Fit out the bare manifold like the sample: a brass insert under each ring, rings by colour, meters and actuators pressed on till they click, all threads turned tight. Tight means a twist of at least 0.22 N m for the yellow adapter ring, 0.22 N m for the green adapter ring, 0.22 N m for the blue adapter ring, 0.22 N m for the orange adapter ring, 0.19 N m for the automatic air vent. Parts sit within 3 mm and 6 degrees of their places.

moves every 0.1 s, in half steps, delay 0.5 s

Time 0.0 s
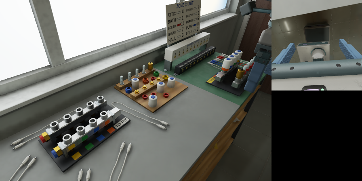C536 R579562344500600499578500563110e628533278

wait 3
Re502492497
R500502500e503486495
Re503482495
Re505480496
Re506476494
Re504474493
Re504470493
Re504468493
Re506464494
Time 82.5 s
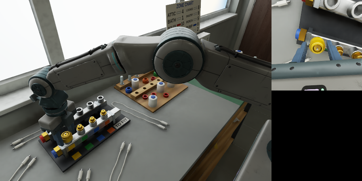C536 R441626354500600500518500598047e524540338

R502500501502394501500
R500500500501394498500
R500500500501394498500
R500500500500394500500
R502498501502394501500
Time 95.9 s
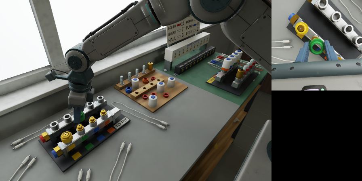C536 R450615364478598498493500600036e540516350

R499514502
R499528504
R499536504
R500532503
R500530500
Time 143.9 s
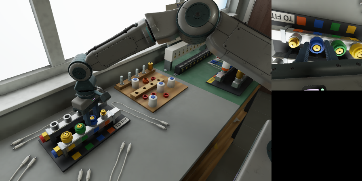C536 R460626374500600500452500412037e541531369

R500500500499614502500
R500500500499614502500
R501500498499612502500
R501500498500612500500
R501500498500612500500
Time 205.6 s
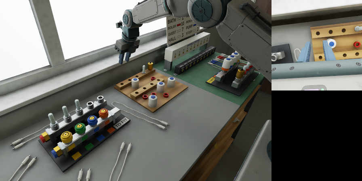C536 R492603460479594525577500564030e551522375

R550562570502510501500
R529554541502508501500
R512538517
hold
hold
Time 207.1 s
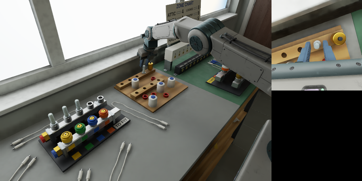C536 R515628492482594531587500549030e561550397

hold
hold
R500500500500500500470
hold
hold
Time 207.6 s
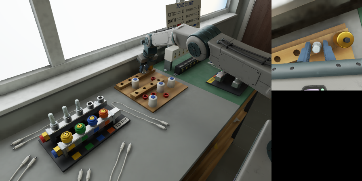C536 R515636492482594531587500549030e561556398

R500500500
R500496500
R500480500
R498456496
R488428480500498500500
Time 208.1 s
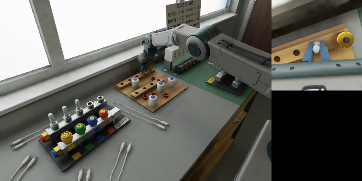C536 R515636492482594531587500549014e561556398

R473408463501494498500
R457404441501490498500e470410448
R448414424498488499500
R440428412498488499500
R433440407498486499500
R430450401500484500500
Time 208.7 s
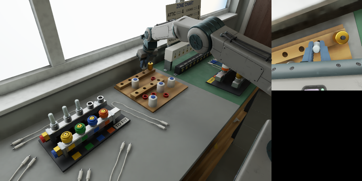C536 R512622489482593531586500551014e560544394

R428456400500482500500
R430464399500482500500
R428470397498482499500
R427476396498482499500
R425480395499484502500
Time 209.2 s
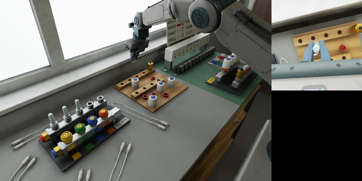C536 R496604466479594528579499561014e552523377

R426486393499484502500
R425492395500484500500
R425500395500484500500
R427506396500486500500
R432520403500488500500
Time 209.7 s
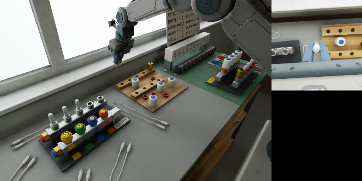C536 R476596438474594524568500573014e548513361

R439532413500490500500e467520458
R457540441500492500500e472522471
R479538468499494502500
R495524491
hold
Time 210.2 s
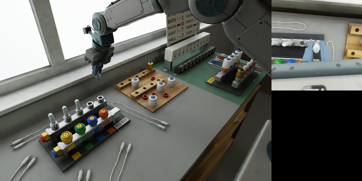C536 R457597410472594521558500582014e541513348

hold
hold
R499524502
R499550502
R500564500
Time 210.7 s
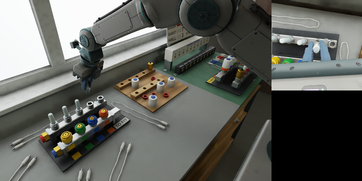C536 R451605402470594519554500584014e537517345

R502558501
R502546501
R500534500
R498516499
R500506500
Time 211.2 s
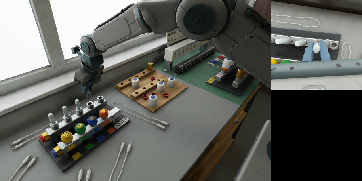C536 R451613402470594519554500584014e535521346

hold
hold
R500512500
R499524502
R496530502
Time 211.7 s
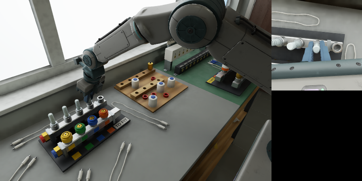C536 R451621402470594519554500584015e533524347

R495534503
R495536503
hold
hold
R496520502
R500504500
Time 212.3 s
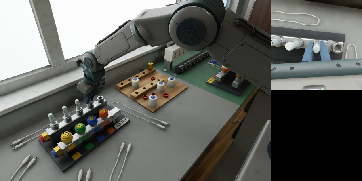C536 R451622402470593519554500584015e532526347

R500498500
R500494500
hold
hold
R499494502500500500512
hold
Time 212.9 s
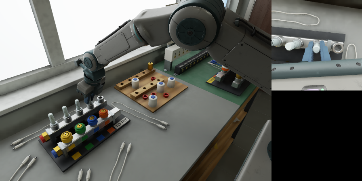C536 R451622402470593519554500584015e533525347

hold
hold
R501490498
R503468500
R504442501
R506422505
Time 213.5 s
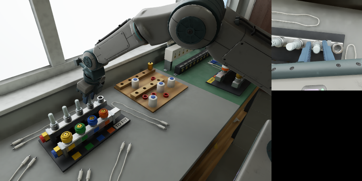C536 R451621402470593520554500584027e533524347

R519418525500502500500
R543432559500504500500
R564454586502508501500
R575470602502510501500
R577482606503510502520
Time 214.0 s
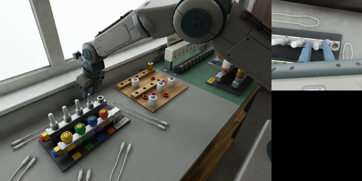C536 R451611402470593519554500584027e536519346

R578490608502512504500e532492546
R581496607502512504500
R580500609503514502500
R580504612503514502500
R579510610505514504500
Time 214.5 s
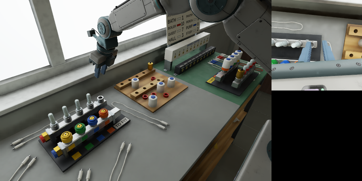C536 R465599421470593522559500581027e543512352

R580512609505514504500
R579514606505516504500
R581520607503516502500
R580524609503514502500
R578530608505512504500
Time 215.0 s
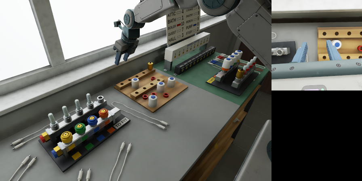C536 R489599453470591529569500572047e554513369

R578536605505512504500
R573546598503512502500
R566558590503510502500
R551560568503508502500
R530554539
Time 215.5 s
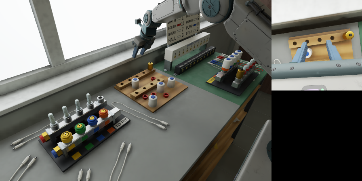C536 R508604479472590535577500563047e561521382

R512536517502502501500
R503518505
hold
hold
hold
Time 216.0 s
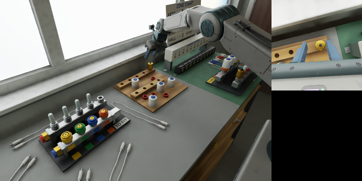C536 R525619502473588539583500556047e570542400

hold
R499518502
R499536502
R500550503
R499546502
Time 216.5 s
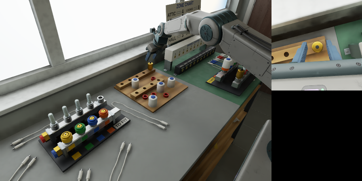C536 R525621503473588540583500556047e570544400

R500538500
R500526500
R500514500
hold
hold
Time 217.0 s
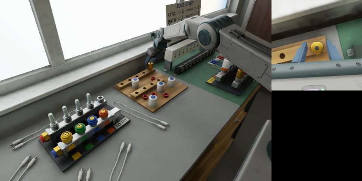C536 R525629503473588539583500556047e570548401

hold
R501500498500500500481
hold
R500498500
hold
R500488500501502498493
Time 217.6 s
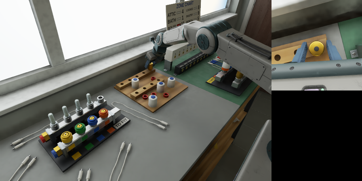C536 R525634503473588540583500556047e570552402

R501468498501502498504
R491440488500498500500
R480412474e487428472
R466402453500494500500e478410457
R452406432500492500500
R443422417500492500500
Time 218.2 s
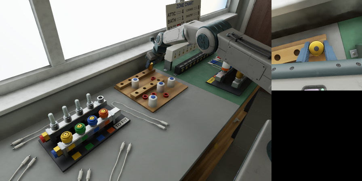C536 R525633503474588540583499555033e570550401

R435432411500490500500
R430444404498490499500
R428452400498490499500
R428460397500488500500
R428466397500488500500
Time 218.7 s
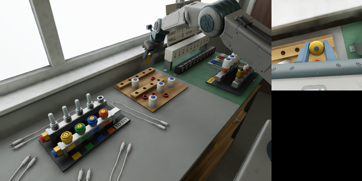C536 R517610492472588539581500559033e565527390

R428472397500488500500
R424478396500488500500
R423482394500488500500
R425488395500488500500e471484439
R425494395497488500500e469492440
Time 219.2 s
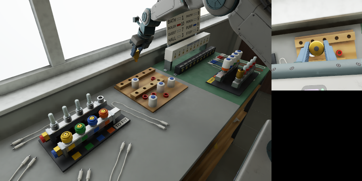C536 R498597465468588536574499567033e558511372

R425502395497490500500e469496442
R428514397500492500500e470502448
R432526406500492500500
R447536425500494500500
R468540457500496500500
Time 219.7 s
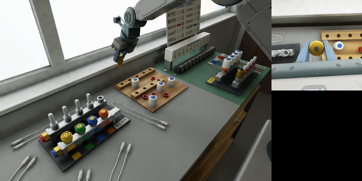C536 R480593440465588533568499574033e553506359

R488532480
R497514495
hold
hold
hold
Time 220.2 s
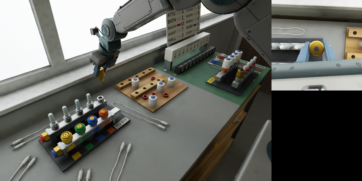C536 R461599414463588530562499579033e544508345

hold
R502524501
R502550501
R500564503
R500558500
R500542497
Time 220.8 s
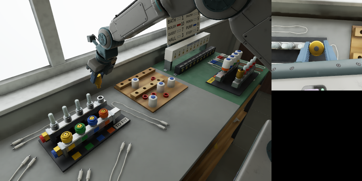C536 R460602412462588529561500579033e543509345

R500528500
R500520500
R500516500
hold
R502504501
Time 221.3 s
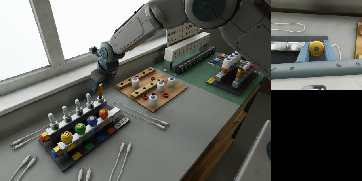C536 R460616413463588529561500579033e540515348

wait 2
R502504501500498500510
hold
R500502500
hold
R501500498497500495500
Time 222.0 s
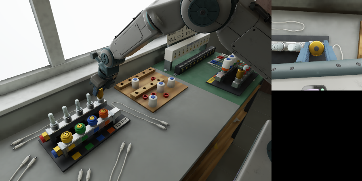C536 R460619413462588529561500579033e539517349

R503498500488500483500
R501496498481500475500
R502498497480500474500
R506502499480502474500
R506504499480500474500
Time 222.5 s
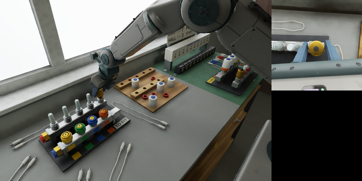C536 R460619412462588529560500580043e539517350

R504504498480500474500
R504502498480500474500
R504502498485478478500
R504502498494436488500
R501500498500406497500
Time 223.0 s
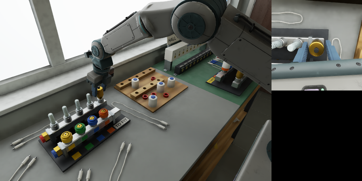C536 R461619412483598513561500579043e534528355

R501496498500396500500
R499500502500396500500
R499500502500396500500
R500500500500396500500
R501498498500394500500
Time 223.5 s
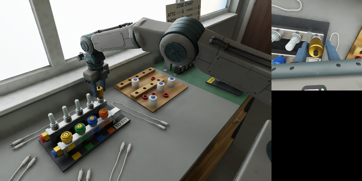C536 R462620411500600501534499594043e532541362

R500500500500394500500e505498504
R500500500502396501500
R500500500502396501500
R500498500500396500500
R502500501500396500500
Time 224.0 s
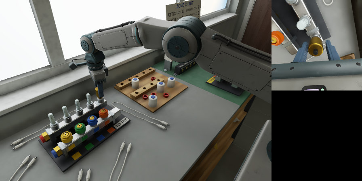C536 R461620411500600500442500581043e534541365

R500502500500396500500
R500498500500396500500
R500498500500396500500
R500500500502418501500
R500500500502458501500
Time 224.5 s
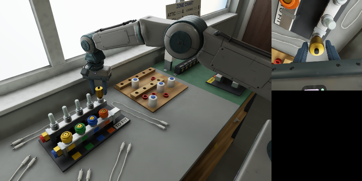C536 R462620411500600500400500508043e535541367

hold
hold
hold
R500500500500502500485
hold
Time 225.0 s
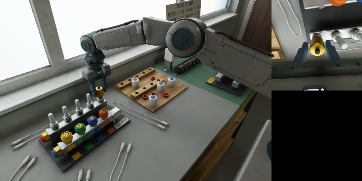C536 R462620411500600500432500426043e537541370

R503500502
hold
R503502502500524500493
R502504501498566499504
R502506501498596499500
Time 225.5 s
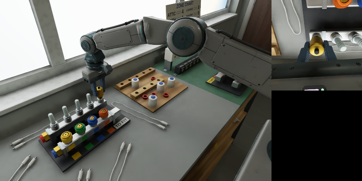C536 R461620411500600500436500423033e537541370

R502506501500608500500
R502506501499610502500
R502506501499610502500
R500506500499610502500
R500506500499610502500
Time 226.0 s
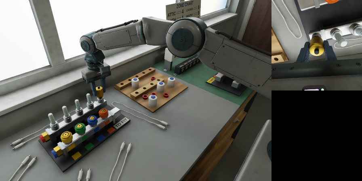C536 R461620411500600500411500455033e536541369

R499506502499610502500
R499506502499610502500
R499506502499610502500e488504486
R499506502499610502500
R498506503500610500500
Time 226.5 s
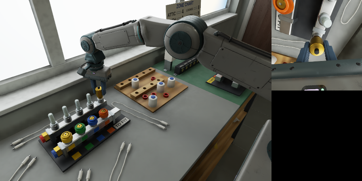C536 R462620411500600500414500551033e535540366

R498506503500610500500
R498506503500610500500
R498506503500610500500
R498506503500610500500
R499504504500610500500
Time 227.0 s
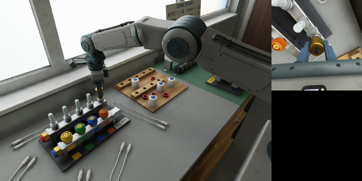C536 R462620411500600500486500599033e533540363

R499504504500610500500
R499504504500610500500
R499504504499610502500
R499504504499610502500
R501504506500610500500
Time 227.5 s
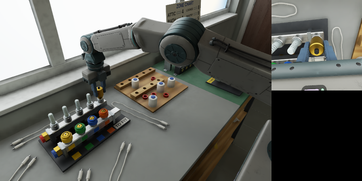C536 R462620411500600501576499565033e531541360

R501504506500610500500
R501504506500610500500e493512492
R502504504500610500500
R502504504499610502500
R502504504499610502500
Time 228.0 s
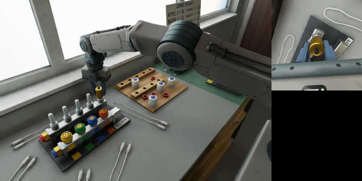C536 R461620411500600500596500472033e529543358

R505504504498610499500
R503504502498610499500
R503504502498586499500
R503504502498544499500
hold
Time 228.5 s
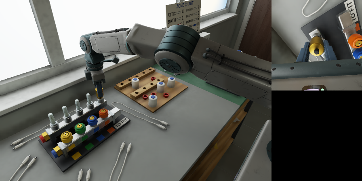C536 R461620411500600500518500402033e528545355

hold
R503504502498502499512
hold
hold
hold
